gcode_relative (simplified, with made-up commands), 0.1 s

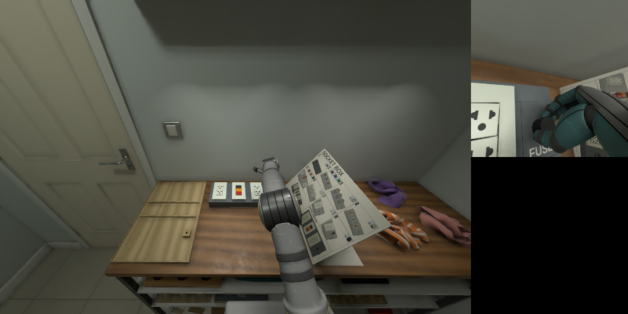R 617 -35 64, -12 13 -98, 67 -72 -17, 17, tips 14 25 104, 19 54 105, 5 55 105. Base. Camera 29 159 676, 82 0 -57, 0 -100 0

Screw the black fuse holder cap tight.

G91 G1 X-0.2 Y0.3 Z0.4 A0.1 B0.0 C-11.4 S1.8
